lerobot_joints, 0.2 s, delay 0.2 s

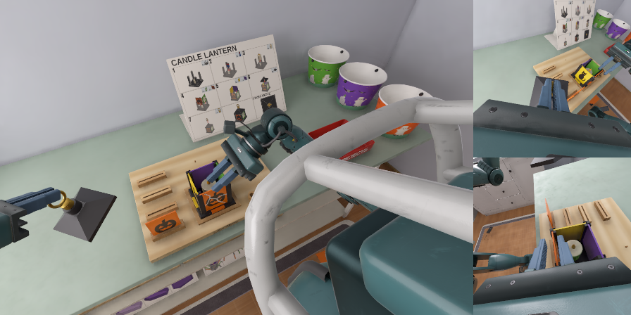R joints 52 19 -36 106 -97 84 -25, 439 32 949, 0 80 -60, 100 0 1, 22. L joints 42 53 10 106 -89 96 -16, 473 339 1066, 59 -59 -55, -70 -71 0, 5. Torso joints 277. Camera 97 124 1428, 61 -28 -74, -45 -89 -3
{"right_j1.pos": 52.1, "right_j2.pos": 18.9, "right_j3.pos": -35.8, "right_j4.pos": 105.8, "right_j5.pos": -97.0, "right_j6.pos": 83.9, "right_j7.pos": -25.3, "right_grip.pos": 20, "left_j1.pos": 41.8, "left_j2.pos": 53.5, "left_j3.pos": 10.0, "left_j4.pos": 105.6, "left_j5.pos": -88.9, "left_j6.pos": 95.8, "left_j7.pos": -16.3, "left_grip.pos": 5, "t1.pos": 277.0}

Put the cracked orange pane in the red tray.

{"right_j1.pos": 51.3, "right_j2.pos": 18.7, "right_j3.pos": -36.3, "right_j4.pos": 105.5, "right_j5.pos": -97.8, "right_j6.pos": 83.2, "right_j7.pos": -26.0, "right_grip.pos": 20, "left_j1.pos": 41.7, "left_j2.pos": 53.4, "left_j3.pos": 10.1, "left_j4.pos": 105.8, "left_j5.pos": -89.0, "left_j6.pos": 95.8, "left_j7.pos": -16.1, "left_grip.pos": 0, "t1.pos": 277.0}
